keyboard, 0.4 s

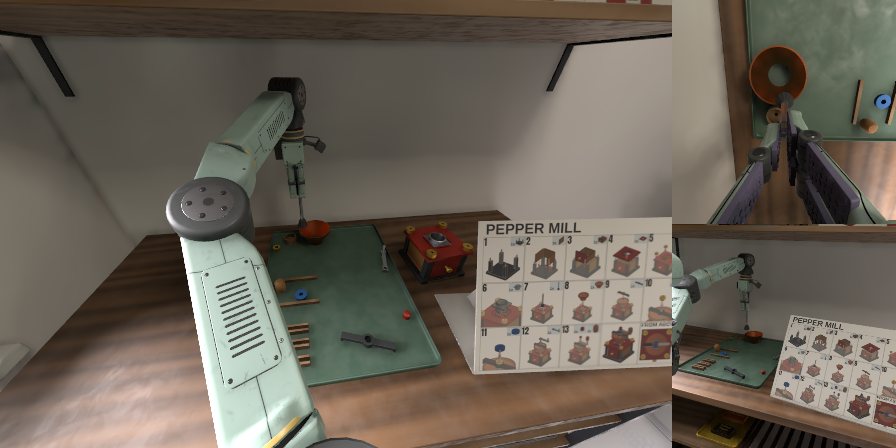R -112 291 595, 0 100 1, 15 1 -99, 6. Base. Camera 495, 0 57 82, 100 0 0

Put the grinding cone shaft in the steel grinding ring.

> d108 r13 s25 q1 x6
